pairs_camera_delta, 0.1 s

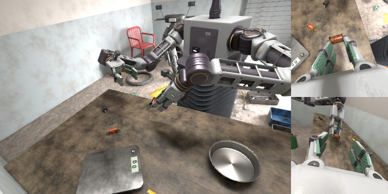R -84 -95 730, 62 56 -55, -78 41 -47, 74. L 65 24 639, -41 47 78, 45 -64 62, 33. Camera 1415, -11 -82 -56

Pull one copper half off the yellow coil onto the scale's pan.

R: position x=-4 y=+27 z=-19 rotation rx=+0.4 ry=-1.6 rz=-0.5 | L: position x=-26 y=+2 z=+3 rotation rx=+2.2 ry=+2.6 rz=+9.1 grip=-6
